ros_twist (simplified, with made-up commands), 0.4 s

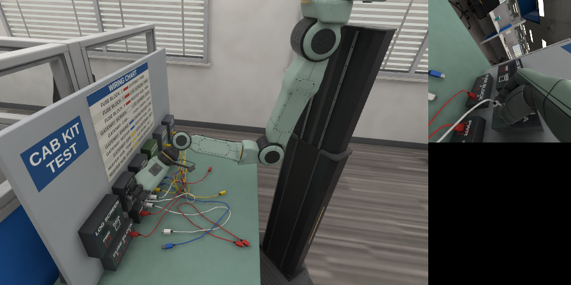R 618 -189 175, 42 -31 -85, 78 61 17, 0, tips 17 43 148, 22 70 150, 8 54 76, -13 52 68. Base. Camera 738 468 816, -47 -70 -53, -84 54 4

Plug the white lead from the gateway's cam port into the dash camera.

twist: {linear: {x: 0.012, y: -0.014, z: -0.003}, angular: {x: 0.01, y: 0.01, z: 0.23}}
gripper: {position: 0.000}
thumb: {thumb_x: 0.000, thumb_y: 0.000, thumb_z: 0.000}
index: {index_x: 0.000, index_y: 0.000, index_z: 0.000}
middle: {middle_x: 0.000, middle_y: 0.000, middle_z: 0.000}
ring: {ring_x: 0.000, ring_y: 0.000, ring_z: 0.000}
cmd_vel: {linear: {x: -0.001, y: 0.000}, angular: {z: 0.002}}
